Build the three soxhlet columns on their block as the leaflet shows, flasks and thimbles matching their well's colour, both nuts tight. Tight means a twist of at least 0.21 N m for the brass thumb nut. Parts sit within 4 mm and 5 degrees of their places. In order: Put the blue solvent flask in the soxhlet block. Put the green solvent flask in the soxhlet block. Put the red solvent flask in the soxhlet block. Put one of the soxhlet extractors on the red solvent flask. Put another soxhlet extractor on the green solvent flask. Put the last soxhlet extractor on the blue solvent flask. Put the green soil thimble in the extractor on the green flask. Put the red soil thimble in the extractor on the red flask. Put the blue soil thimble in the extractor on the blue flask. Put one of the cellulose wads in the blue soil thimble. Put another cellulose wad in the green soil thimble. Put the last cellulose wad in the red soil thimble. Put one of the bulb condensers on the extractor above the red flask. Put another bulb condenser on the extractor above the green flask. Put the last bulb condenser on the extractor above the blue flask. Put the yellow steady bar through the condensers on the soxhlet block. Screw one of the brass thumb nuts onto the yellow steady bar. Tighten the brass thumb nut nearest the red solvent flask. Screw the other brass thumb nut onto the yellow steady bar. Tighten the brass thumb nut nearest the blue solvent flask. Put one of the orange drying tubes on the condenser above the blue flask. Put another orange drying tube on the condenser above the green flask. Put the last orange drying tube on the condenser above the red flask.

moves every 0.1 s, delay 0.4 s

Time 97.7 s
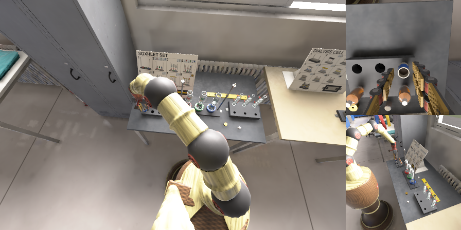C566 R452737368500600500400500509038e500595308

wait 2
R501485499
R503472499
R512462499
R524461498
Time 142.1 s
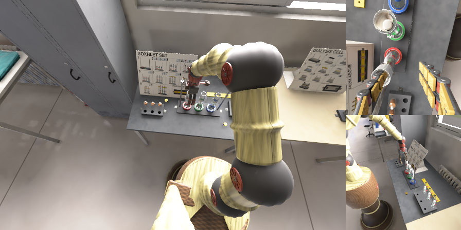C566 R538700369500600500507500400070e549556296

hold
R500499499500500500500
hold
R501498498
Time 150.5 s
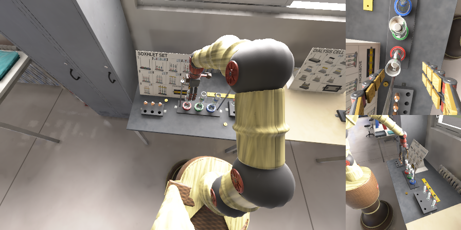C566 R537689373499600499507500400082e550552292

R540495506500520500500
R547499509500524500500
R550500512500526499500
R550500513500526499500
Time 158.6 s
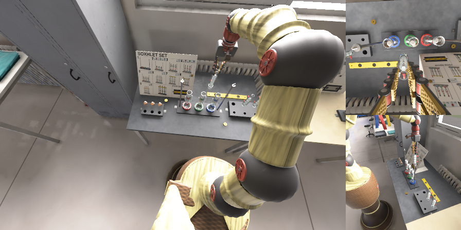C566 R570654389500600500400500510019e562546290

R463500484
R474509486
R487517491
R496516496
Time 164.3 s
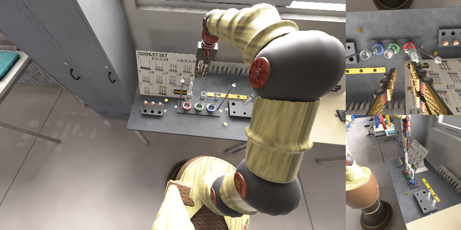C566 R549651381500600500400500510030e555542284

R548518506
R548518506
R549518506
R549518506
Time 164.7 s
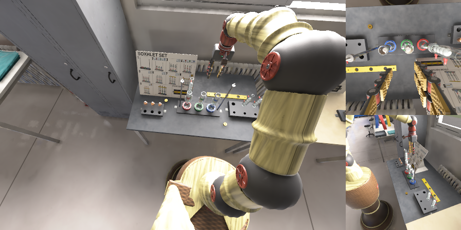C566 R570657384499600499400499510050e562545287

R548518505
R548518504
R548518502
R549518501
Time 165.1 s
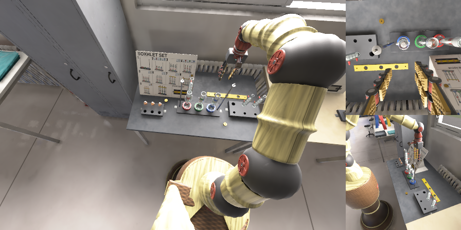C566 R591665387499600499400499510050e570550293

R549518499
R549518498
R548518496
R548517493
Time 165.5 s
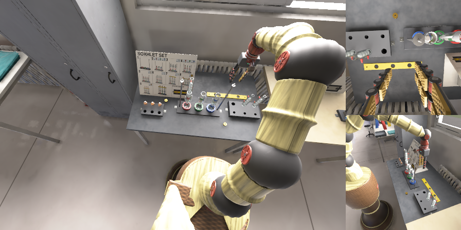C566 R611674389499600499400499510050e580557299

R547517490
R546518489
R541520488
R534521488
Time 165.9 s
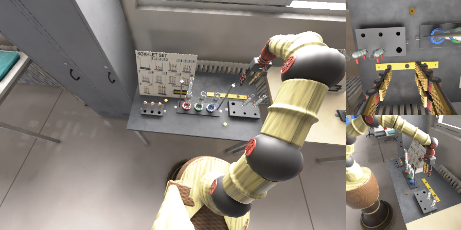C566 R632683389499600499400499510050e591565303

R521521491
R509519495
R502510499
R499502500
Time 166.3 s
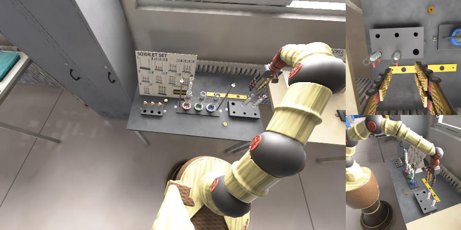C566 R651692384499600500400499510050e601572304

hold
hold
hold
hold
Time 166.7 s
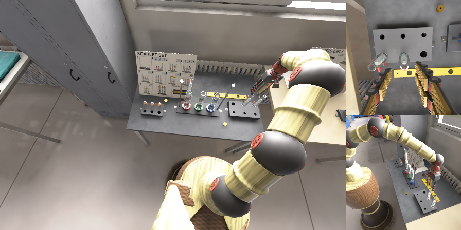C566 R655699383499600500400499510050e606577305

R498498499
R497498499
R497498499
hold
hold
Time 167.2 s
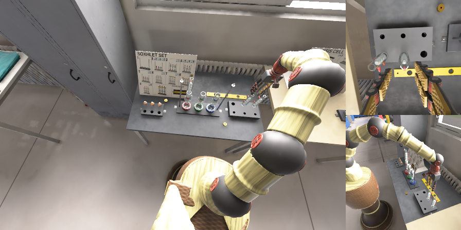C566 R655699383500600500400500510050e606577305

R499508499500500500486
R499517499
R499524498
R500522499
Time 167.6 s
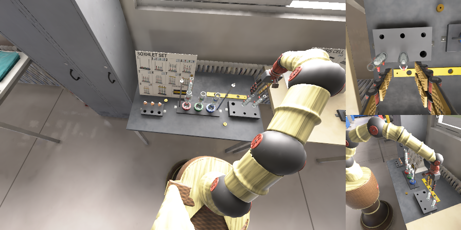C566 R655699383500600500400500510050e605576305

R499519499
R499512499
R498506499
hold
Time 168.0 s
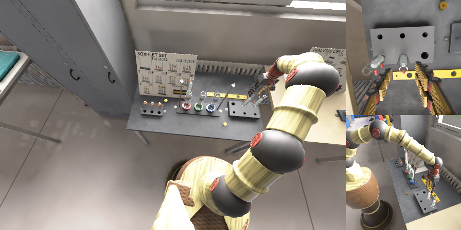C566 R655707383499600499400499510048e606580307

R499498499
R499498499500500500478
R499498499
hold
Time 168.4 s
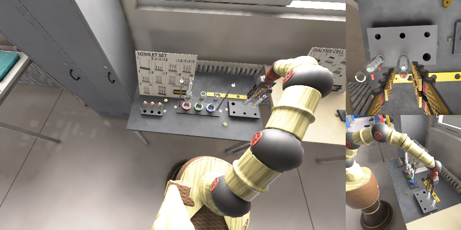C566 R654712383500600500400500510036e607584309

hold
hold
hold
hold
hold
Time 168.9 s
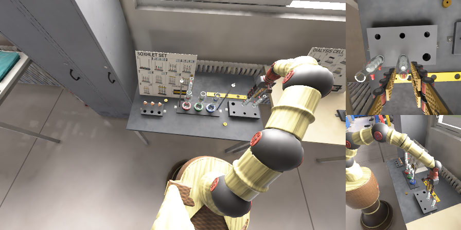C566 R654712383499600500400499510030e607584309

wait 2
R499485499
R498472499
R493458499
R485453499
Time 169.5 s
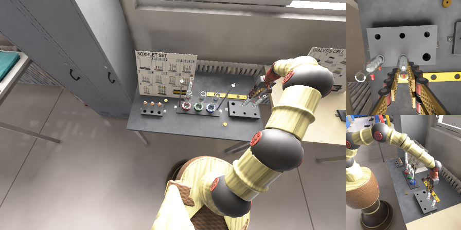C566 R655712383499600500400499510019e607584309

R472455500
R462462500
R456467501
R456468503500500500500
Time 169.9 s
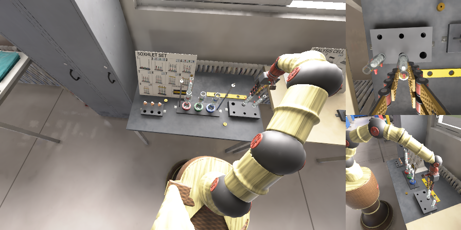C566 R652700382500600500400500510019e605578306

R456468503
R456467503
R456467504
R457467504
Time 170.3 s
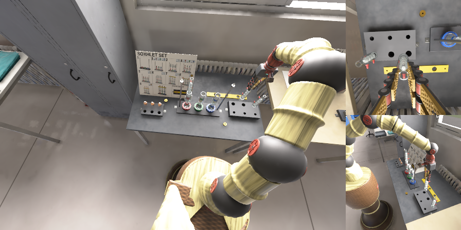C566 R637685383500600500400500510019e596565301

R457468504
R457468503
R457468502
R457467501
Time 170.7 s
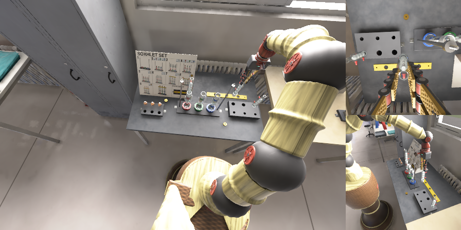C566 R619671385501600500401501510019e585556297

R456470499
R454474496
R453479492
R452484489
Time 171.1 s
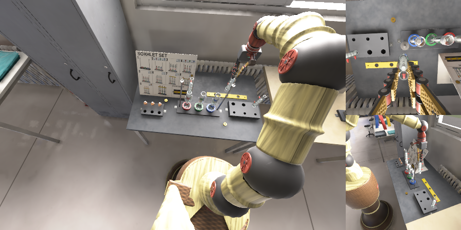C566 R600658387501600500400501510019e575550292

R452488485
R456492483
R465501483
R475510486
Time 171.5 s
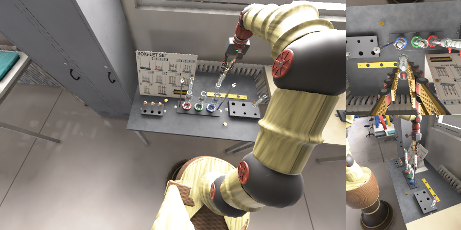C566 R580648385501600500400501510019e567544287

R487516492
R496516496
R500510498
hold
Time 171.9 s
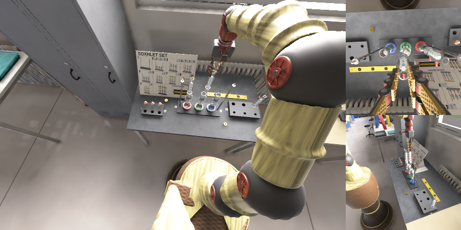C566 R563648379501600500400501510019e560540280

hold
R500497498
hold
hold
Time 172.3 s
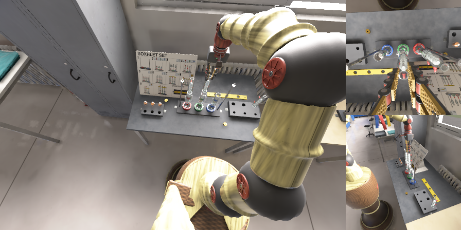C566 R561654377500600500400500510019e559541281

R502499499
R503498498
R502498498
hold
